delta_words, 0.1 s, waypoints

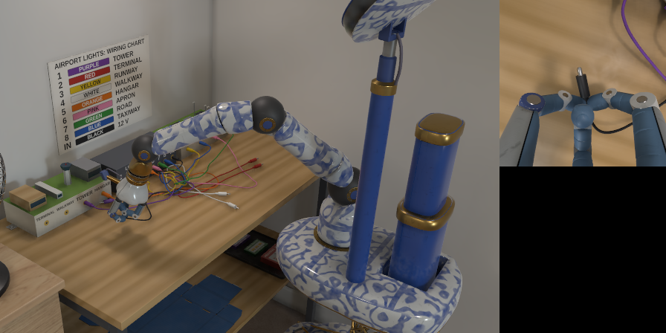R -322 920 1402, -30 95 8, 71 17 69, 10, tips 0 -4 131, 10 9 131, 18 -10 95. Base. Camera 960, 2 46 89, 100 -4 0

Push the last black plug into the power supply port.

R right 66 up 5 away 50 tipaway 1 cw 27 close 10t500504497i498495498m500500500 B500500500
